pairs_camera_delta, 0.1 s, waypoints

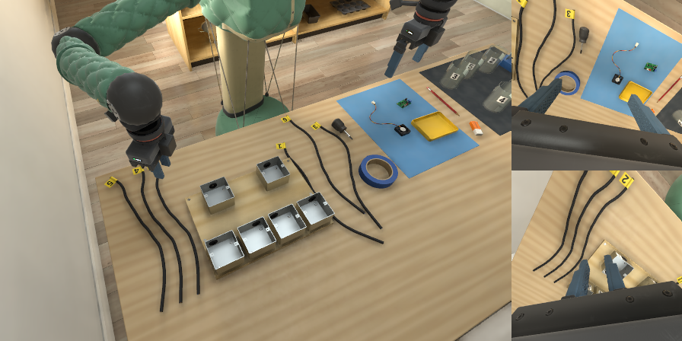R -217 -7 663, -5 56 83, 24 -80 55, 26. L 400 -286 768, -2 57 82, 81 -48 35, 110. Camera 1539, 2 -57 -82

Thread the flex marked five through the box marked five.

R: position x=+0 y=+48 z=-10 rotation rx=-0.1 ry=-15.7 rz=-19.1 | L: position x=+0 y=+0 z=+0 rotation rx=-0.1 ry=+0.0 rz=+0.0
